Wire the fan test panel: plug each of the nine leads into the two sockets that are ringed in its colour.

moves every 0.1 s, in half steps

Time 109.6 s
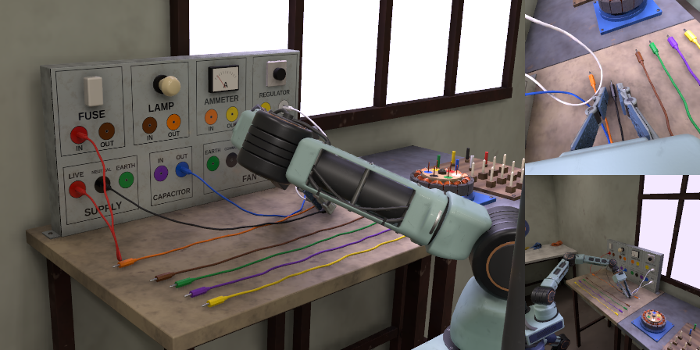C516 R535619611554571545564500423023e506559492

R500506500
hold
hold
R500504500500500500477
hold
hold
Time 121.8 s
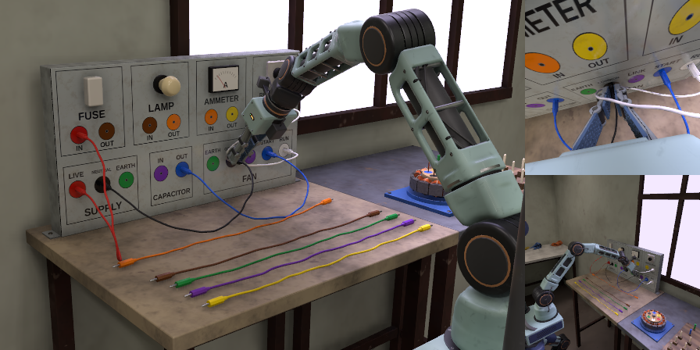C516 R487598631455574551576501565010e553522518

R492500507
R498500501e501492491
R498500499
hold
hold
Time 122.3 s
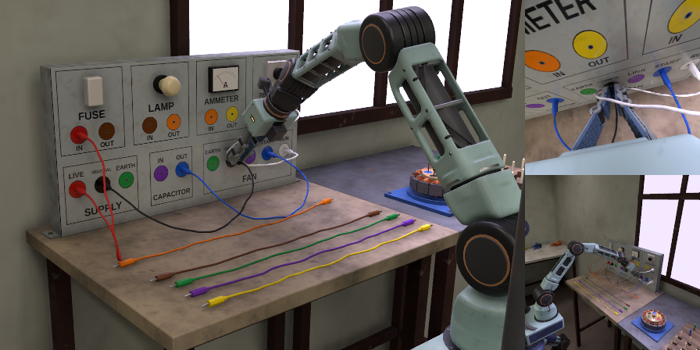C516 R487598631455572552576501565010e553521517

R498500499500500500510
R498500499500500500508
hold
R500500500
R501500498
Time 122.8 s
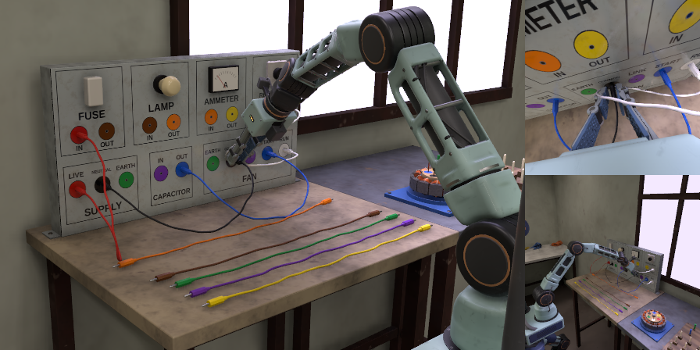C516 R487598631455572552576501565018e552521517

R505500494
R506500494
hold
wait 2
R499498498500500500491
R499498498500500500491
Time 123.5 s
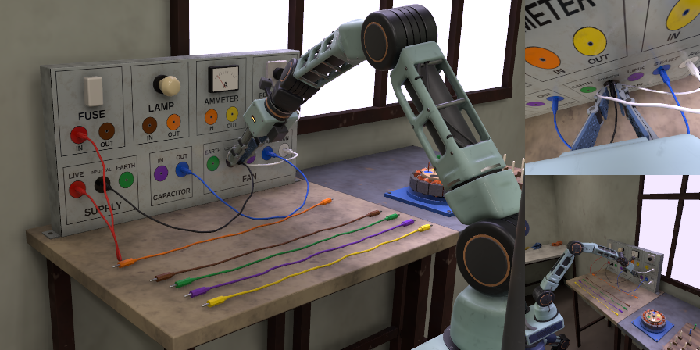C516 R488598630455572553576501565018e553520516

R499500498500498500491
R500500500500498500487
R500500500500500500500
hold
hold
